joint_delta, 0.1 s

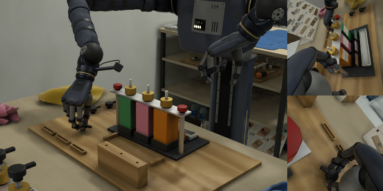R joints 93 36 -117 92 55 -41 63, 621 -140 834, 0 0 -100, 96 27 0, 19, tips 15 28 124, 24 62 126, 6 62 125, -10 40 60, -21 40 55. L joints 103 67 -94 101 119 -67 -39, 500 260 1027, 0 0 -100, -34 94 0, 42, tips 15 -18 124, 24 -75 125, 6 -75 125, -10 -40 66, -21 -39 60. Torso joints 652. Base. Camera 1445 732 1371, -74 -57 -35, -61 79 0

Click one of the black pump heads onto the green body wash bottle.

R505502502503506497496485t504532488i497484494m499485493r500501497l500500499 L500500500500500500500499t500500500i500500500m500500500r500500500l500500500
